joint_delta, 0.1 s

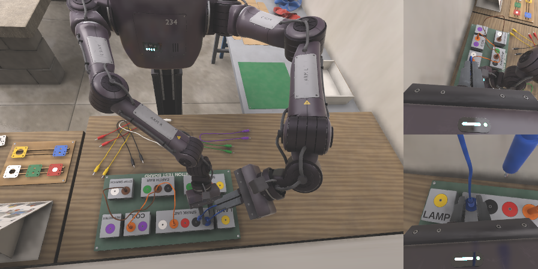R joints 81 -12 -116 50 -37 -29 -41, 673 135 932, 71 14 -69, 19 -98 0, 20. L joints 113 33 -119 60 -42 57 -117, 674 140 1195, 11 -70 -70, -99 -16 0, 2. Torso joints 808. Base. Camera 769 37 1722, -49 12 -87, 9 99 9

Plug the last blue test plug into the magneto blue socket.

R534536525587458470531500 L501508504514499492502498 B500500500
